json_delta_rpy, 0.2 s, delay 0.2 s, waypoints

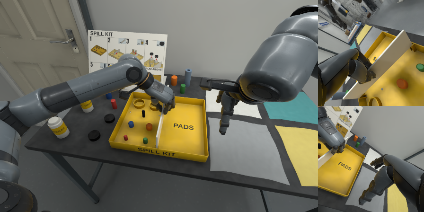R 465 -60 214, 0 0 -100, 100 0 0, 96, tips 17 -13 122, 29 106 124, 6 107 125, -18 107 121. L 546 134 92, 22 -2 -98, -3 100 -3, 0, tips 17 -37 123, 24 -53 126, 6 -53 124, -13 -51 121. Base. Head 17 43. Camera 129 25 521, 69 22 -69, 30 -95 0

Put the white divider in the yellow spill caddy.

{"right": {"position": {"x": -0.3, "y": -0.1, "z": 0.2}}, "left": {"position": {"x": -0.5, "y": 0.0, "z": -7.9}, "rotation": {"roll": -0.1, "pitch": 0.0, "yaw": 0.0}, "grip": 0.01, "thumb": {"thumb_x": 6.4, "thumb_y": -39.9, "thumb_z": -22.0}, "index": {"index_x": -2.0, "index_y": 26.6, "index_z": -13.6}, "middle": {"middle_x": 0.0, "middle_y": 6.8, "middle_z": -3.2}, "ring": {"ring_x": 0.8, "ring_y": 6.9, "ring_z": -2.7}}}
